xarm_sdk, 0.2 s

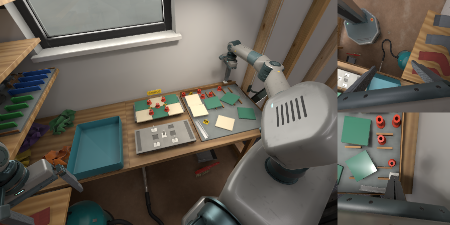R 624 -730 101, 1 1 -100, 82 -57 0, 1. L 435 478 316, 0 0 -100, 0 100 0, 128. Base. Camera 88 289 817, 56 -43 -70, -65 -75 -6
right.set_servo_cartesian([624.1, -729.8, 100.8, 179.9, -0.4, 55.3])
right.set_gripper_position(9)
left.set_servo_cartesian([434.8, 477.6, 315.7, 179.9, -0.2, 179.9])
left.set_gripper_position(850)
base.move(0.0, 0.0, 0.0)

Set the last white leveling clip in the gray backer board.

right.set_servo_cartesian([621.8, -682.8, 139.2, 179.8, -0.7, 49.0])
right.set_gripper_position(2)
left.set_servo_cartesian([435.0, 477.7, 315.6, 180.0, -0.1, 179.9])
